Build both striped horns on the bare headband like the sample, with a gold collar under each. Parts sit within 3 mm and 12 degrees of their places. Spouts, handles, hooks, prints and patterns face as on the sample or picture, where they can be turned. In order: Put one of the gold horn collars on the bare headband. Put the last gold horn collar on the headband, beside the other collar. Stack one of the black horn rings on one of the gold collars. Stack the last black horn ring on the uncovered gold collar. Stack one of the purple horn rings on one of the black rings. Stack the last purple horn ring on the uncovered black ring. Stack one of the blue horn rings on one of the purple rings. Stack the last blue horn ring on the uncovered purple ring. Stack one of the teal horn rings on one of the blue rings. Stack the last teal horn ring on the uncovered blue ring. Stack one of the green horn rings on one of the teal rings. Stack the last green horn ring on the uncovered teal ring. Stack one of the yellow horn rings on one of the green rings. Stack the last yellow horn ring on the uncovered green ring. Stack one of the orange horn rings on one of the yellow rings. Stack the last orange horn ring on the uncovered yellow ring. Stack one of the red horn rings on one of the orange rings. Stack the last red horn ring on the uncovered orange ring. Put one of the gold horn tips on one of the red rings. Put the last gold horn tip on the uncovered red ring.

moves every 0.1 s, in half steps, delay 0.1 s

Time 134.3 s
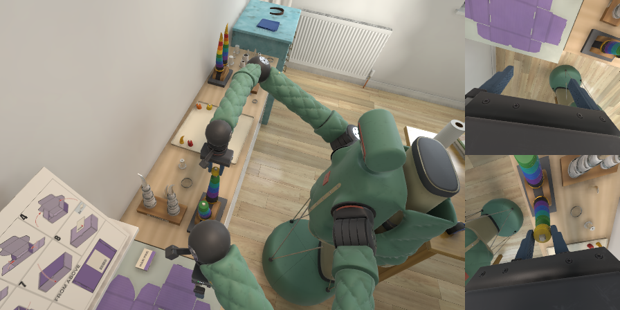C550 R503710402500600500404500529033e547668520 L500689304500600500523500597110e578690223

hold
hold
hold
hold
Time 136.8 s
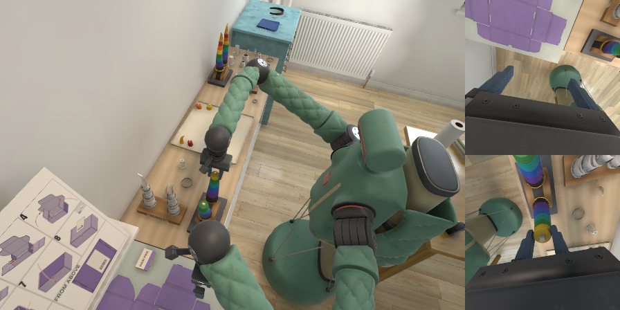C550 R503717402501600500404501527033e546671521 L500689304500600500523500597110e578690223

hold
hold
R502496501499500502516
hold
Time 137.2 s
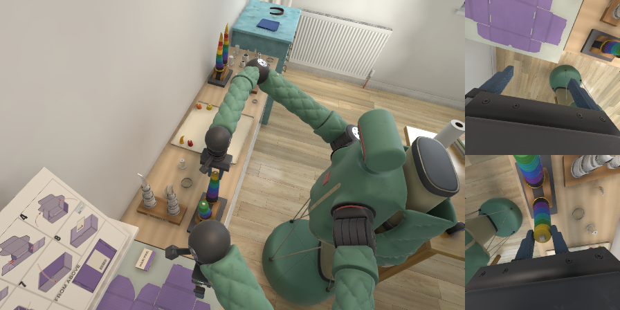C550 R503717402500600500404500527033e546671521 L500689304500600500523500597110e578690223

hold
hold
hold
hold
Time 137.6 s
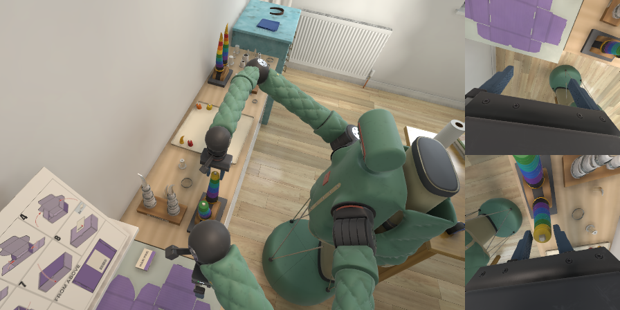C550 R503717402500600500404500527049e546670521 L500689304500600500523500597110e578690223

R503496503
R504484506
R503472514
R503476539
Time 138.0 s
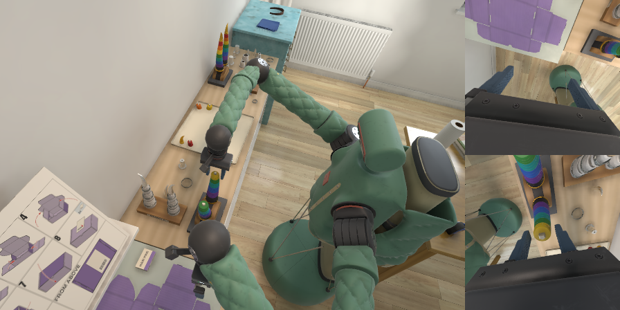C550 R503715403500600500404500527049e546670521 L500689304500600500523500597110e578690223

R505488570500502500495
R507506598500508500500e534516572
R507518615500516500500e545520587
R507526622500526500500e551526589
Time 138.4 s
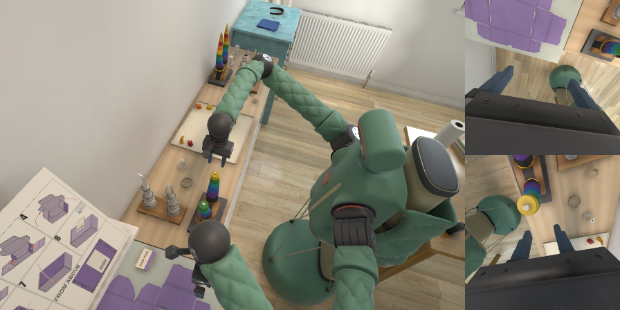C550 R504715419500600500405500531044e553671532 L500689304500600500523500597110e578690223

R506528624500536500500e555528588
R506530624501544498500e559528585
R508532624501546498500e563526580
R506532624500546500500
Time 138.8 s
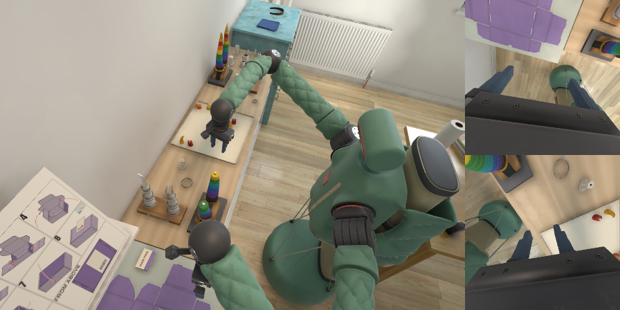C550 R505721445500600500417500555044e566675552 L500689304500600500523500597110e579690223

R502532624500546500500
R498532623500546500500
R497532620502546501500e562526557
R494530621502546501500e561522550
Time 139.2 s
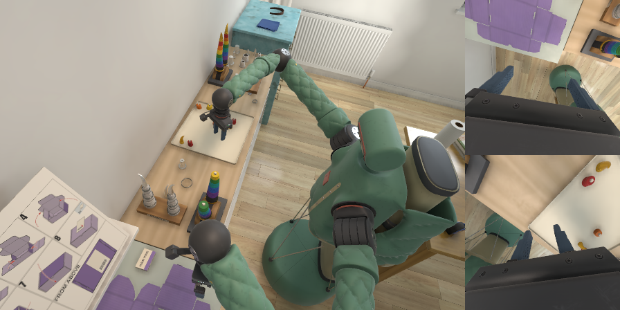C550 R506729471500600499440501580044e582682569 L500689304500600500523500597110e578691223

R493530621500546500500e556526544
R490532622500546500500e555530541
R486530620500546500500e549530535
R483530624500546500500e546528532
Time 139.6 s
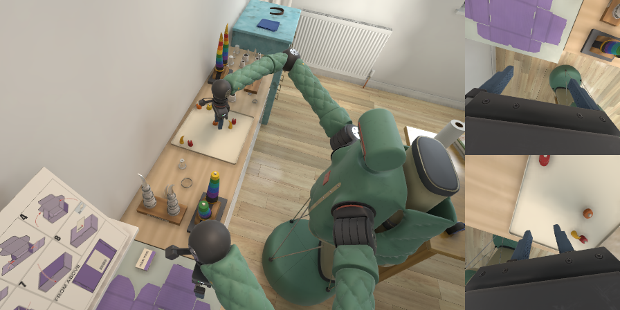C550 R504736497500600499470501595044e597687579 L500689304500600500523500597110e579691223

R481532623502546501500e543528528
R479530618502546501500e533524520
R476532619502546501500e526522516
R475532621500546500500e522524514
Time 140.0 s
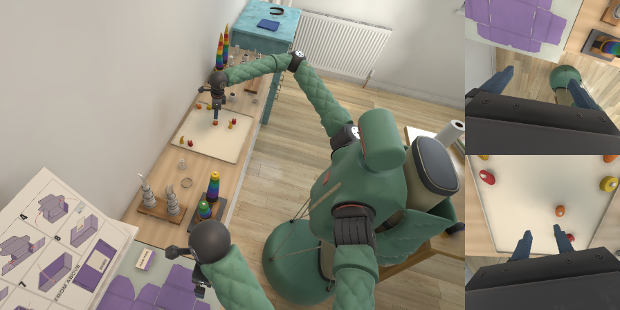C550 R500743523500600500505500600044e608692586 L500689304500600500523500597110e579691223

R476532619500546500500e514520509
R474532618502542501500
R473530616502538501500
R479530601502526501500
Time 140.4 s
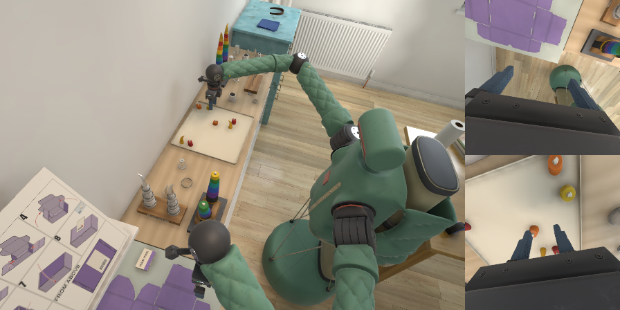C550 R494750548501600500536500593044e614696589 L500689304500600500523500597110e579691223

R481532587501516503500
R486530567
R493526542500502500500e491506497
R497522520
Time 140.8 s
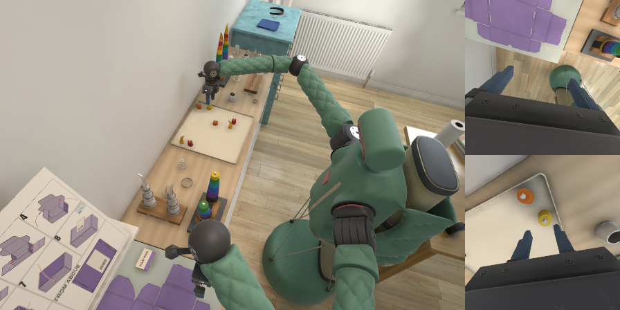C550 R491758565500600500546500589044e615700590 L500689304500600500523500597110e579691223

R499516504
R503510499
hold
hold
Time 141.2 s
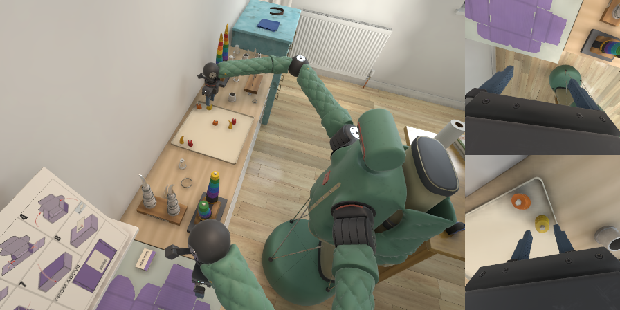C550 R490761566500600500547500589044e615701590 L500689304500600500523500597110e579691223

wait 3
R499496497
hold
R501498498
hold
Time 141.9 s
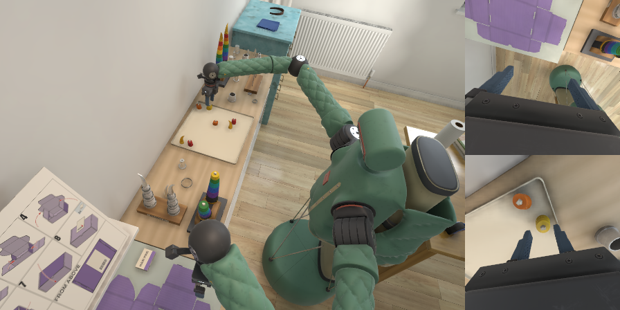C550 R490761566500600500546500589044e615701590 L500689304500600500523500597110e579691223

hold
R504508501
R503520503500502500500
R501530503
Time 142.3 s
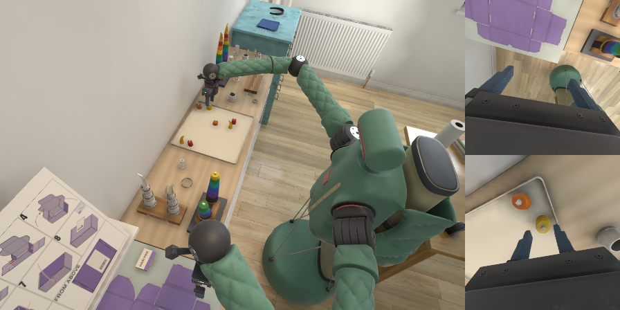C550 R490763566500600500547500588044e615702590 L500689304500600500523500597110e579691223

R502532501
R502526501
R502514501500502500460
R502504501499502502460
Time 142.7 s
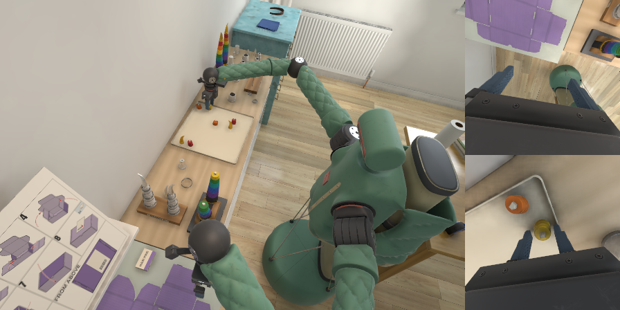C550 R490769566501600500547500588044e614703590 L500689304500600500523500597110e579691223

R502500501499500502460
R502498501500500500490
R503496499500500500490
R501482496500500500490
